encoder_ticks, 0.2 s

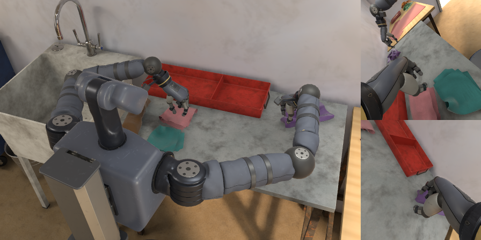R joints 83 52 -80 65 102 -60 -29, 668 -345 102, 0 0 -100, 79 62 0, 23, tips 15 21 124, 15 73 125, 7 44 74, -10 40 66, -21 39 60. L joints 81 39 -76 104 99 -66 -22, 485 44 128, -1 0 -100, -10 100 0, 12, tips 15 -28 124, 16 -67 125, 6 -44 74, -10 -40 66, -22 -39 59. Torso joints 607. Base. Camera -476 -555 1141, 62 38 -68, 48 -88 -6
2997,2637,1137,2789,3205,1370,1713,23,15,21,124,15,73,125,7,44,74,-10,40,66,-21,39,60,2973,2487,1184,3228,3173,1303,1795,12,15,-28,124,16,-67,125,6,-44,74,-10,-40,66,-22,-39,59,607,0,0,2048

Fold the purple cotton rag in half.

2998,2589,1140,2706,3201,1371,1703,23,15,21,124,15,73,125,6,43,73,-10,40,66,-21,39,60,2986,2451,1170,3184,3195,1300,1757,11,15,-30,124,16,-65,125,6,-44,73,-10,-40,65,-21,-39,59,606,0,0,2048
